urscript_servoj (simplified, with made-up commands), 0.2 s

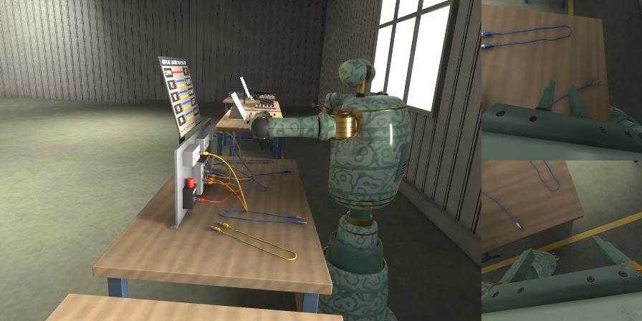R joints 8 99 5 138 111 -78 50, 387 -324 1068, 38 15 -91, 38 -93 1, 110. L joints 92 27 -89 93 105 -63 11, 535 -6 1002, 18 -54 -82, -95 -32 0, 25. Torso joints 333. Base. Camera -351 1580 1429, 53 -81 -27, -83 -56 4
right: servoj([0.1402, 1.7349, 0.0930, 2.4041, 1.9424, -1.3549, 0.8792])
right: rq_move(0)
left: servoj([1.5974, 0.4742, -1.5599, 1.6311, 1.8398, -1.1000, 0.1921])
left: rq_move(196)
set_torso([0.333])
set_base([0.000, 0.000, 0.0000])

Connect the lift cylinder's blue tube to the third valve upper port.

left: servoj([1.5514, 0.4365, -1.5347, 1.5904, 1.9182, -1.1306, 0.0055])
set_base([0.000, 0.000, 0.0003])
